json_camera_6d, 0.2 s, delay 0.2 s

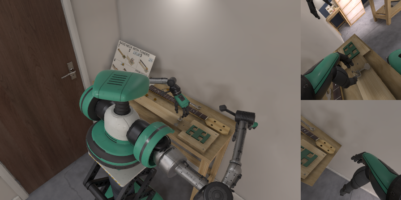R 441 160 1013, 1 76 66, 68 -48 55, 96, tips 15 -12 123, 21 106 124, 4 106 125, -13 107 122, -28 104 102. L 195 90 1342, 0 76 65, -69 -47 55, 36, tips 15 -22 124, 24 -73 125, 6 -73 125, -10 -40 66, -22 -39 60. Base. Camera 1890, 0 -76 -65
{"right": {"position": [0.441, 0.160, 1.013], "rotation": [-0.730, -0.444, 0.520, 0.684, -0.482, 0.548], "gripper": 0.096, "thumb": [0.015, -0.012, 0.123], "index": [0.021, 0.106, 0.124], "middle": [0.004, 0.106, 0.125], "ring": [-0.013, 0.107, 0.122], "little": [-0.028, 0.104, 0.102]}, "left": {"position": [0.195, 0.090, 1.342], "rotation": [-0.724, 0.447, -0.525, -0.689, -0.474, 0.548], "gripper": 0.036, "thumb": [0.015, -0.022, 0.124], "index": [0.024, -0.073, 0.125], "middle": [0.006, -0.073, 0.125], "ring": [-0.010, -0.040, 0.066], "little": [-0.022, -0.039, 0.060]}, "base": [0.000, 0.000, 0.000]}

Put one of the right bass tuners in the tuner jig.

{"right": {"position": [0.441, 0.160, 1.014], "rotation": [-0.730, -0.444, 0.520, 0.683, -0.482, 0.548], "gripper": 0.096, "thumb": [0.015, -0.012, 0.123], "index": [0.021, 0.106, 0.124], "middle": [0.004, 0.106, 0.125], "ring": [-0.013, 0.107, 0.122], "little": [-0.028, 0.104, 0.102]}, "left": {"position": [0.196, 0.120, 1.369], "rotation": [-0.728, 0.445, -0.522, -0.685, -0.477, 0.550], "gripper": 0.036, "thumb": [0.015, -0.022, 0.124], "index": [0.024, -0.072, 0.126], "middle": [0.006, -0.073, 0.125], "ring": [-0.010, -0.040, 0.066], "little": [-0.021, -0.039, 0.059]}, "base": [0.000, 0.000, 0.000]}
